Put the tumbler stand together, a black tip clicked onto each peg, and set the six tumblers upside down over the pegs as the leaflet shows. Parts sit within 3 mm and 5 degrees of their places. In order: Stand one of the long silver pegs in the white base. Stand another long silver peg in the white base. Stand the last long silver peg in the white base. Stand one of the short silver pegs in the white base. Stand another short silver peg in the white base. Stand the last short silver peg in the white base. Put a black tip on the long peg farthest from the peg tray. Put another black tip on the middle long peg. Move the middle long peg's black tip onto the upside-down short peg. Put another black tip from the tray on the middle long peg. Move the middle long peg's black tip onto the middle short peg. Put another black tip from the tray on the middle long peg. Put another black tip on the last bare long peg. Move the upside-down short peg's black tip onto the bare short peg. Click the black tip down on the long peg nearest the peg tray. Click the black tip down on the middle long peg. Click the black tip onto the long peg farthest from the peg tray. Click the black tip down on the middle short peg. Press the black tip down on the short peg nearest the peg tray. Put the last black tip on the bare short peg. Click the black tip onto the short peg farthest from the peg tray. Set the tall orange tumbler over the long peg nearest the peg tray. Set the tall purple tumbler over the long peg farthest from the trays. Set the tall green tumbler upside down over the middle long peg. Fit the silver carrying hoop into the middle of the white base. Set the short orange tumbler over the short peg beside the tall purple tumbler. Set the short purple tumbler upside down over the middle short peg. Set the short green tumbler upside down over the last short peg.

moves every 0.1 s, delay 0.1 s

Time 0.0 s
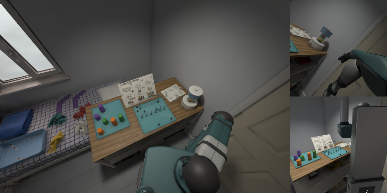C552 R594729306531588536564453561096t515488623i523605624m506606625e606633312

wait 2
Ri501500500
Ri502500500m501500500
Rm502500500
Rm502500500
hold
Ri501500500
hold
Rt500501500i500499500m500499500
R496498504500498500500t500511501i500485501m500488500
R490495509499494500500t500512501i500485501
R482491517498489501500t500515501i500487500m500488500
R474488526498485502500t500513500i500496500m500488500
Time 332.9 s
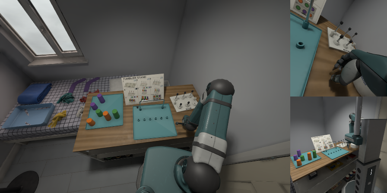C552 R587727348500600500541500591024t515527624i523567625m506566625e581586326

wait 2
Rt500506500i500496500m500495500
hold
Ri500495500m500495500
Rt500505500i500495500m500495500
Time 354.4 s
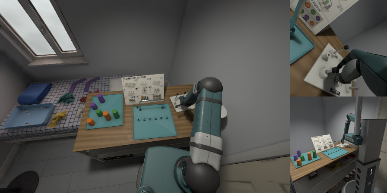C552 R591719394525597501498500600003t515533624i516559626m506544567e572587330

hold
hold
hold
hold
Rt500503499i500496499
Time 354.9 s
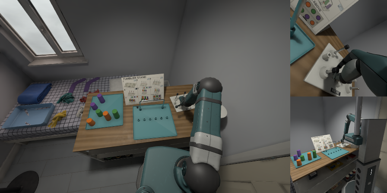C552 R591720394525597501498500600003t515533624i516559626m506544567e572588330

Rt500501500i500499500
Rt500499500i500501500
Rt500497500i500503500
Rt500495500i500505500
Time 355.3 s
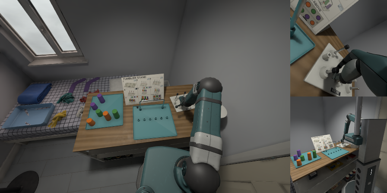C552 R591720394525597501498500600005t515532625i516560626m506544567e572588330

Rt500492499i499510499m500500502
Rt500495500i499507499
Rm500500502
Rm500500502
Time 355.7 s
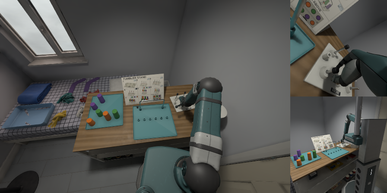C552 R591720394525597501498500600016t515525625i515568625m506544570e572588330

Rm500500502
R500499500m500500502
R500494500m500500502
R500488500i500499500m500500502
R500487500m500500502
R500489500
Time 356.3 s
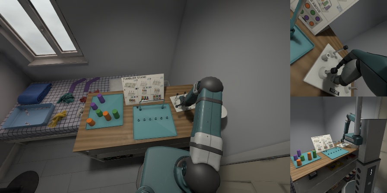C552 R591716394525597501498500600016t515525625i515568625m506544572e571584329

R500493500m500500502
R500496500
R500498500
hold
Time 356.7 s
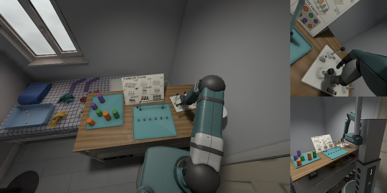C552 R591714394525597501498500600016t515525625i515568625m506544574e571583328

hold
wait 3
Rt500496501i500506502m500500504
Rt500485502i501515502m499505522
Rt500473501i505527501m498528544
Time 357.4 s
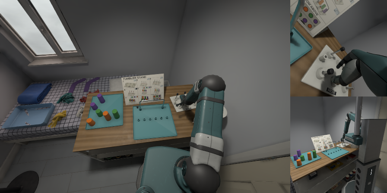C552 R591714394525597501498500600019t515523625i515571626m506544577e571583328

Rt501471499i505530498m498551545
Rt501476496i506519497m500557527
Ri505512497m503538508
Rt500493498m502518500
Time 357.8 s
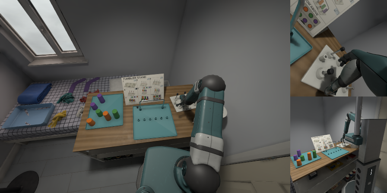C552 R591714394525597501498500600096t515490624i522602625m505601626e571583328

hold
hold
hold
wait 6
R502490504501503502500t500510502i500492502m500495500
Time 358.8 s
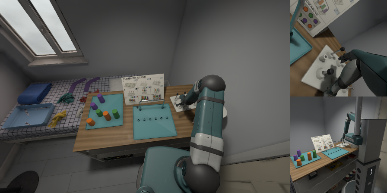C552 R591714394525597501498500600096t515488623i524606624m506606626e571583328

R503479511502506504500i500491502
R500473523504509507500i500492501
R495474533505511510500t500505500i500496500m500496500
R489482540505512512500i500497500m500496500
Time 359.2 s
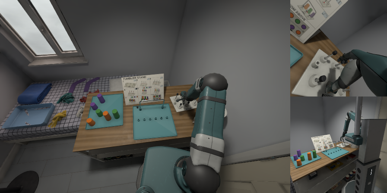C552 R590704404515599503510495599086t515498625i524596626m506601626e570579327

R485489541505511512500t500503500i500496500m500496500
R486495532504507508500t500504500m500496500
R489498522503504505500i500497500m500496500
R494499513t500503500i500497500m500496500
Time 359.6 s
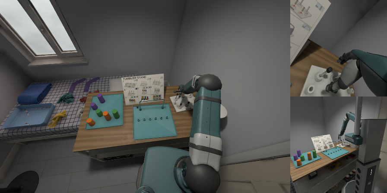C552 R585701416504600507522492597078t515501625i524593626m506596626e568582329

R496500507t500503500i500497500m500495500
Rt500503500i500497500m500495500
Rt500503500i500497500m500495500
Rt500503500i500497500m500495500
